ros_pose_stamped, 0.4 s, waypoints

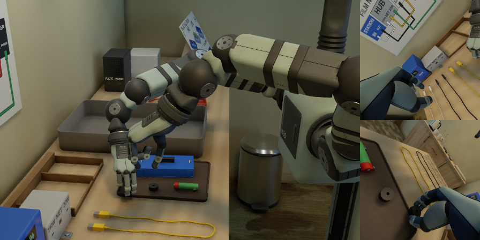R 553 58 28, 0 0 -100, -17 99 0, 18, tips 13 24 104, 20 56 105, 5 55 105, -9 34 52. L 499 270 221, 0 0 -100, -100 0 0, 11, tips 13 -23 104, 13 -56 105, 5 -37 62, -8 -34 56. Base. Camera 470 987 630, -5 -91 -40, -100 5 1
right_pose: {position: {x: 0.5525, y: 0.0577, z: 0.0284}, orientation: {x: -0.086, y: 0.996, z: -0.001, w: 0.002}}
right_gripper: {position: 0.0184}
right_thumb: {thumb_x: 0.0131, thumb_y: 0.0245, thumb_z: 0.1040}
right_index: {index_x: 0.0196, index_y: 0.0556, index_z: 0.1046}
right_middle: {middle_x: 0.0048, middle_y: 0.0553, middle_z: 0.1049}
right_ring: {ring_x: -0.0087, ring_y: 0.0341, ring_z: 0.0519}
left_pose: {position: {x: 0.4988, y: 0.2697, z: 0.2211}, orientation: {x: 0.707, y: -0.707, z: -0.001, w: 0.001}}
left_gripper: {position: 0.0110}
left_thumb: {thumb_x: 0.0129, thumb_y: -0.0227, thumb_z: 0.1043}
left_index: {index_x: 0.0126, index_y: -0.0557, index_z: 0.1051}
left_middle: {middle_x: 0.0051, middle_y: -0.0368, middle_z: 0.0625}
left_ring: {ring_x: -0.0084, ring_y: -0.0336, ring_z: 0.0555}
base: {forward: 0.0000, left: 0.0000, turn_left: 0.000}

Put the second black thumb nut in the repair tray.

right_pose: {position: {x: 0.5530, y: 0.0577, z: 0.0296}, orientation: {x: -0.086, y: 0.996, z: -0.001, w: 0.002}}
right_gripper: {position: 0.0038}
right_thumb: {thumb_x: 0.0132, thumb_y: 0.0357, thumb_z: 0.1010}
right_index: {index_x: 0.0188, index_y: 0.0500, index_z: 0.1035}
right_middle: {middle_x: 0.0048, middle_y: 0.0491, middle_z: 0.1028}
right_ring: {ring_x: -0.0087, ring_y: 0.0351, ring_z: 0.0486}
left_pose: {position: {x: 0.4987, y: 0.2697, z: 0.2211}, orientation: {x: 0.707, y: -0.707, z: -0.001, w: 0.001}}
left_gripper: {position: 0.0114}
left_thumb: {thumb_x: 0.0130, thumb_y: -0.0226, thumb_z: 0.1043}
left_index: {index_x: 0.0124, index_y: -0.0566, index_z: 0.1057}
left_middle: {middle_x: 0.0051, middle_y: -0.0367, middle_z: 0.0623}
left_ring: {ring_x: -0.0076, ring_y: -0.0336, ring_z: 0.0556}
